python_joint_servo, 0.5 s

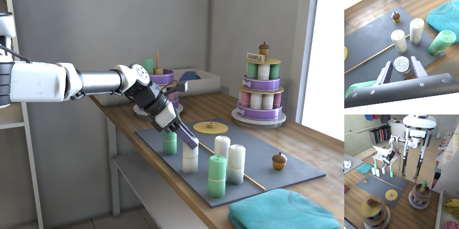R joints 110 92 -100 128 -134 60 68, 617 -360 104, 54 -40 -74, -58 -81 1, 51. Torso joints 646. Base. Camera 33 -964 449, 62 72 -31, 76 -65 0
arm.servo_j([1.920, 1.606, -1.753, 2.236, -2.338, 1.043, 1.180])
arm.gripper.move(0.051)
torso.move(0.646)
base.move(0.000, 0.000, 0.000)

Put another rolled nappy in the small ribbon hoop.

arm.servo_j([1.921, 1.606, -1.752, 2.238, -2.337, 1.045, 1.180])
arm.gripper.move(0.030)
